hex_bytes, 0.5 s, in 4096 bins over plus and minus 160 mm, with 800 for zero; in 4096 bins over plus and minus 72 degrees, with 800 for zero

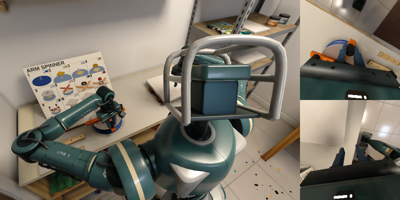R 201 582 699, 0 100 -1, 79 -1 -61, 34. L -166 674 481, 1 100 -1, -70 0 -71, 23. Base. Camera 771, 4 71 70, 100 -5 0

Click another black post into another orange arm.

800800800800800800AFF80480783F800800800AD3800800800
